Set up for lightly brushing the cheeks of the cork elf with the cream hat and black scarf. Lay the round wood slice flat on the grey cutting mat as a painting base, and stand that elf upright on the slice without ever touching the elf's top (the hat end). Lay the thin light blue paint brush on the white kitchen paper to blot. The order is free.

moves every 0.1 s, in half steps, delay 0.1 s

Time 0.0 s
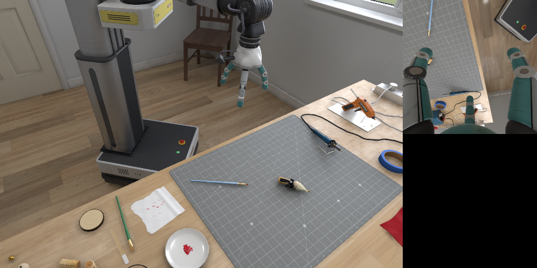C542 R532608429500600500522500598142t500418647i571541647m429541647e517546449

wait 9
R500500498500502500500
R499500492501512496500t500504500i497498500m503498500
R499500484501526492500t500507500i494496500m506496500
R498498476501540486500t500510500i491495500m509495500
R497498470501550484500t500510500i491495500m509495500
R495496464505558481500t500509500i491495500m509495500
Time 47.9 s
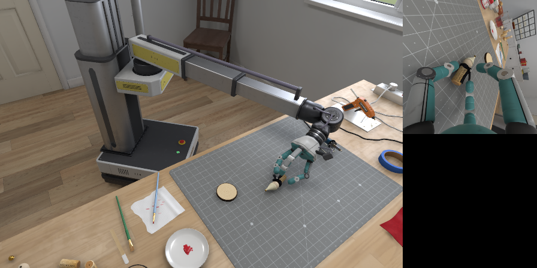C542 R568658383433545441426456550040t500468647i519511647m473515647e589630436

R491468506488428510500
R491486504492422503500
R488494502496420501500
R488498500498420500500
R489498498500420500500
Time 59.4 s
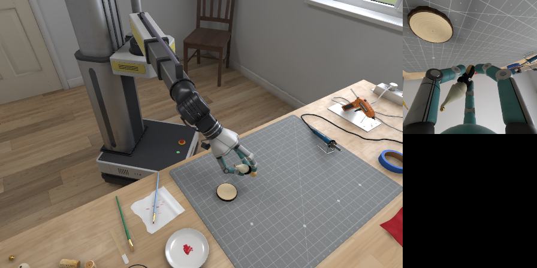C542 R532648378563573472574456551028t500482646i517510647m475514649e484603419

R462522493462484548500
R464522490470484548500
R466520490478484545500
R470518491485484539500
R474514491490486534500
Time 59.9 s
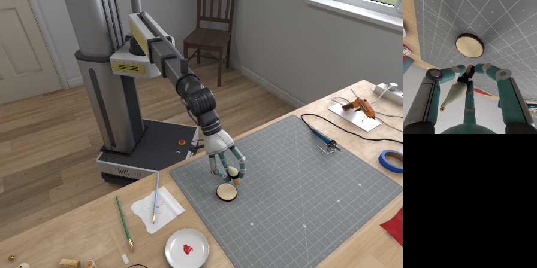C542 R521654376537582456573504569028t500482646i517510647m475514649e489603426

R480512491495488529500
R486510492498492523500
R493506495
R498502500499498504500
hold
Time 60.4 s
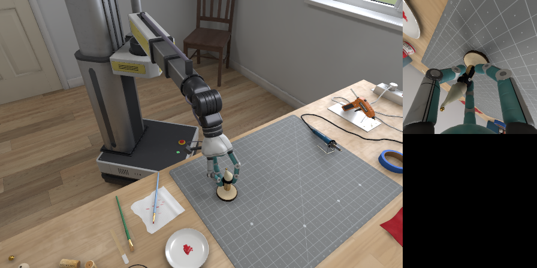C542 R516656374522586455563523574028t500482646i517510647m475514649e492603425

hold
hold
R500504500
R500514500e500514498
R500524500e500524498
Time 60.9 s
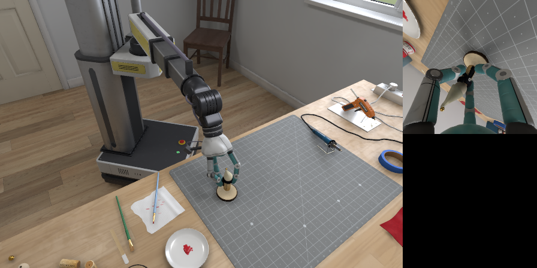C542 R516657374522586454563523575028t500482646i517510647m475514649e492603425

R500524500e500524498
hold
hold
hold
hold
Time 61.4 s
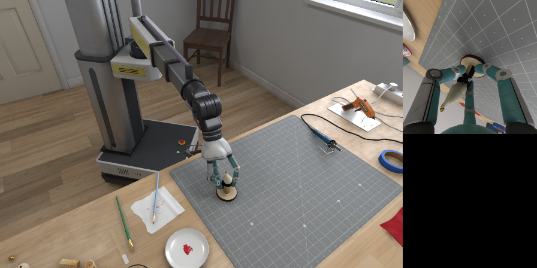C542 R516660374522586454563523574028t500483646i517510647m474514649e492607425

Rt500495500m500499500
Rt500496499m493504501
hold
Rt500496499m493504501
Rt500493501m494504501
Rt500491502m496503500
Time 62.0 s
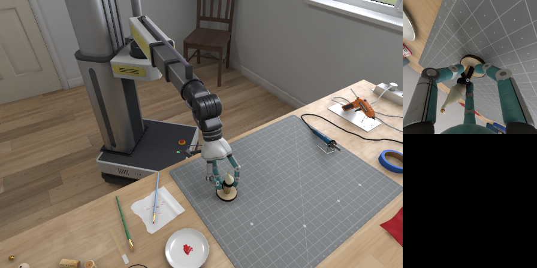C542 R516660374522586454563523574035t500479645i517510647m469517650e492607425

Rt500490502m497502499
Rt500491502m498502499
Rt500491501m498502499
Rt500492501m497502499
Rt500493500m497502499
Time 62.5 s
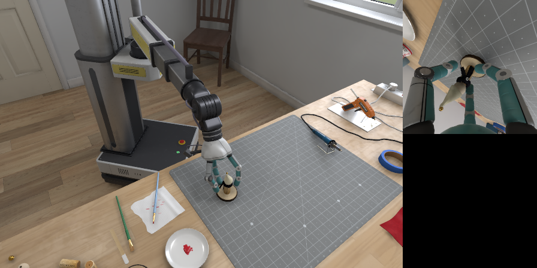C542 R516660374522586454563523574049t500464647i517510647m464521649e492607425

Rt500493500m496502499
Rt500493500m496503500
R495498507t500493500m495503500
R488496523498500498500t500494499m495503499
R481492538493500497500m496502499
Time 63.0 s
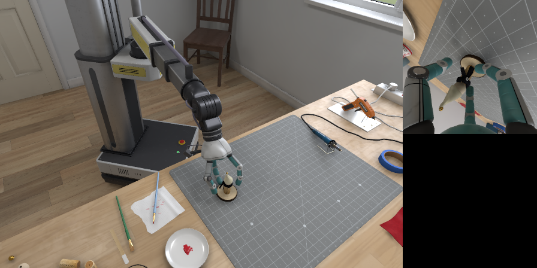C542 R516660374522586454563523574060t500453648i517510647m459524648e492607425

R475488551489500494500m496502499
R472484558486500492500m495503499
R470478558484500491500m495503499
R472474556482500491500
R473470554480500491500
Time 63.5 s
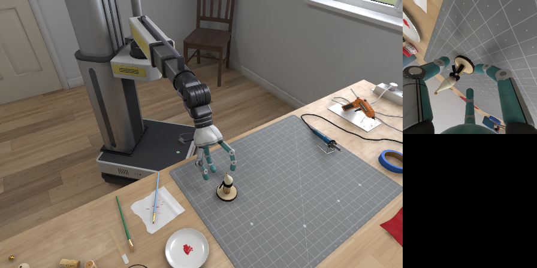C542 R510657386527580447564527572067t500450647i517510647m452528647e483607442

R475472549482500491500
R476474545484500491500
R481478538486500492500
R485480531489500494500
R490488520493500497500
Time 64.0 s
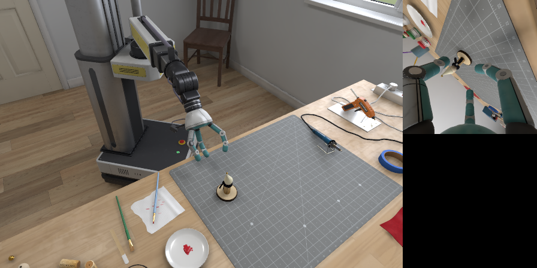C542 R504650398532569435566533568069t500450647i517510647m450529647e474607461

R494494509
hold
hold
hold
hold
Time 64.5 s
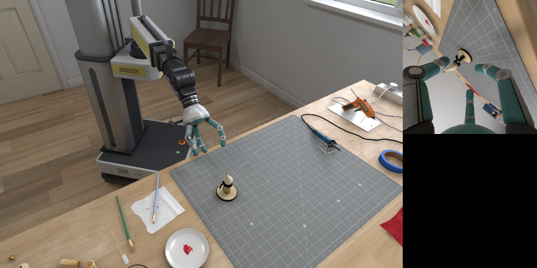C542 R503648401533567433566534567069t500450647i517510647m450529647e472607465

hold
hold
hold
hold
hold
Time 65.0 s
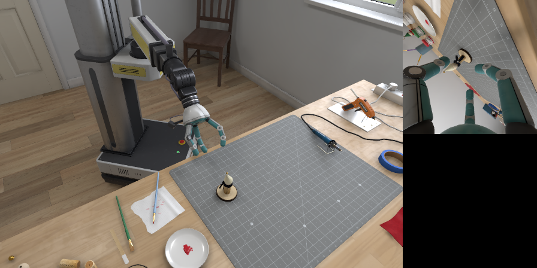C542 R503648401533567433566534567069t500450647i517510647m450529647e472607465

hold
hold
hold
hold
hold
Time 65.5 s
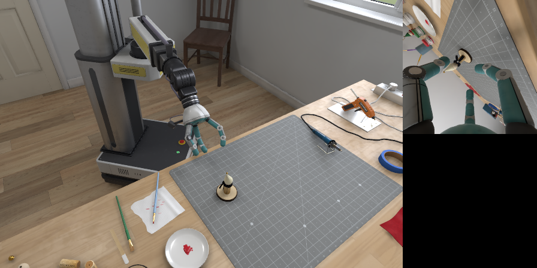C542 R503648401533567433566534567069t500450647i517510647m450529647e472607465

done
